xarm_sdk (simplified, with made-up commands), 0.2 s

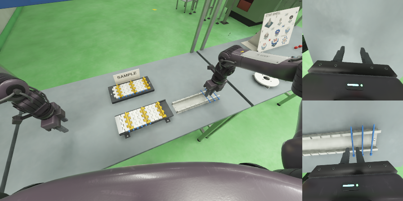R 556 -407 63, -1 0 -100, 29 -96 0, 19. L 394 396 112, 0 0 -100, 95 32 0, 50. Base. Camera 128 -6 665, 56 -5 -83, -8 -100 0
right.set_servo_cartesian([555.6, -407.1, 62.9, -179.8, 0.4, 16.7])
right.set_gripper_position(147)
left.set_servo_cartesian([394.5, 396.0, 111.8, 179.9, -0.3, 108.8])
left.set_gripper_position(385)
base.move(0.0, 0.0, 0.0)

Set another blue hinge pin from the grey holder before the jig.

right.set_servo_cartesian([556.8, -409.2, 62.4, -180.0, 0.3, 16.7])
left.set_servo_cartesian([394.1, 396.3, 111.9, 180.0, -0.2, 108.8])
base.move(0.1, 0.1, 0.0)
